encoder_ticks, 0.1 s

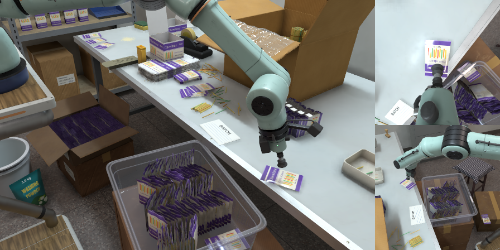R joints 27 80 -28 56 44 34 162, 792 -585 800, 23 -22 -95, -71 -71 0, 40. Camera 234 -959 1328, 48 68 -55, 82 -58 0
2354,2954,1727,2689,2547,2431,3896,40

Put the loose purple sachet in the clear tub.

2363,3000,1715,2615,2517,2497,3946,0
